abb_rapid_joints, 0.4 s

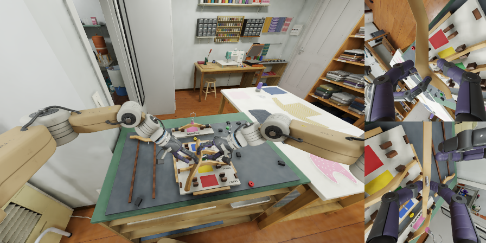R joints 82 22 -94 79 -42 18 67, 452 -3 186, 0 72 -70, 11 69 71, 5, tips 0 -10 145, 0 11 146. L joints 78 33 -86 98 -49 9 45, 401 38 199, 1 -69 -72, 33 68 -65, 41, tips 0 29 146, 0 -28 147. Torso joints 630. Base. Head 11 38. Camera 103 17 651, 77 15 -63, 19 -98 0
T_ROB_R: MoveAbsJ [81.9,21.7,-94.4,78.6,-41.9,18.2,67.4], vmax, fine, tool0;
T_ROB_R: g_MoveTo 4.6;
T_ROB_R: Set_thumb [0.0,-9.7,145.4];
T_ROB_R: Set_index [0.0,11.5,146.5];
T_ROB_L: MoveAbsJ [78.4,32.7,-85.9,98.3,-49.3,8.7,45.5], vmax, fine, tool0;
T_ROB_L: g_MoveTo 40.6;
T_ROB_L: Set_thumb [0.0,28.9,146.3];
T_ROB_L: Set_index [0.0,-28.3,146.6];
Set_torso [630.1];
Set_base [0.0,0.0,0.0];
Set_head [11.1,38.4];

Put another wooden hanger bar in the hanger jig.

T_ROB_R: MoveAbsJ [86.9,18.4,-93.2,80.0,-56.4,12.4,89.1], vmax, fine, tool0;
T_ROB_R: g_MoveTo 0.0;
T_ROB_R: Set_thumb [0.0,21.0,125.2];
T_ROB_R: Set_index [0.0,-34.5,111.6];
T_ROB_L: MoveAbsJ [82.9,32.1,-82.2,98.9,-63.1,8.2,77.6], vmax, fine, tool0;
T_ROB_L: g_MoveTo 41.3;
T_ROB_L: Set_index [0.0,-28.7,146.6];
